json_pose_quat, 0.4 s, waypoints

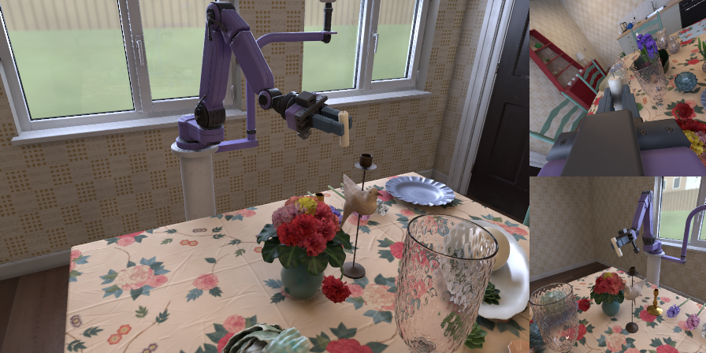R 596 189 426, 93 35 -11, 30 -89 -36, 19. Camera 1213 -272 643, -83 37 -41, 41 91 0
{"arm": {"position": [0.596, 0.189, 0.426], "rotation": [0.238, -0.746, 0.000, -0.622], "gripper": 0.019}}

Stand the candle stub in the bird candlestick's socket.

{"arm": {"position": [0.588, 0.255, 0.412], "rotation": [0.266, -0.704, -0.060, -0.655], "gripper": 0.000}}
